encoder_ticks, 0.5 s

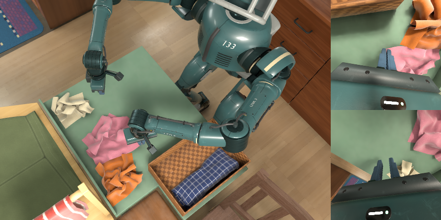R joints 99 35 -101 85 -82 85 -95, 526 -180 67, 0 0 -100, 59 81 0, 19. L joints 103 21 -111 79 106 -77 124, 526 93 54, -1 0 -100, 94 -34 -1, 2. Torso joints 247. Base. Camera 734 437 1212, -28 -31 -91, -79 61 4
3176,2445,895,3010,1114,3013,967,19,3223,2281,788,2943,3257,1167,3463,2,247,0,0,2048

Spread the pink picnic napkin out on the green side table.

3150,2405,906,2960,1104,3005,761,22,3223,2281,788,2943,3257,1168,3463,0,247,0,0,2048
